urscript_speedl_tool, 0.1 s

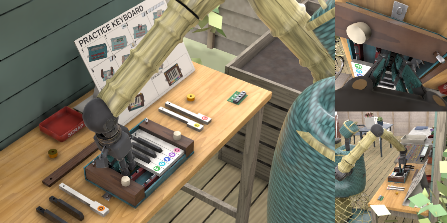R -117 1013 1076, 19 95 24, -80 0 60, 15. Camera 1049, 0 61 79, 100 0 0

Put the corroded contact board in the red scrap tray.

speedl(in_tool([-0.006, -0.001, -0.018, 0.00, 0.00, 0.00]), a=5)
rq_move(255)
